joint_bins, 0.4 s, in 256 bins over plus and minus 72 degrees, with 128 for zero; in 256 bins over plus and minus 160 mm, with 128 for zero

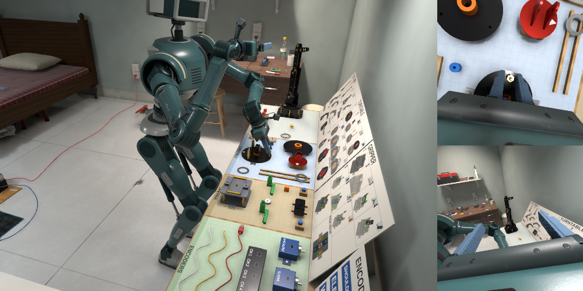R joints 55 48 -11 126 -72 58 -10, 381 -108 1293, 29 95 -7, 95 -29 9, 110. L joints 64 8 -90 91 -141 85 85, 469 -44 823, 43 0 -90, 0 -100 0, 22. Torso joints 393. Base. Camera 602 -1325 1547, -24 84 -49, 96 29 2

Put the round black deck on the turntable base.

128 128 128 128 128 128 128 255 136 133 134 135 137 132 119 51 128 128 128 128
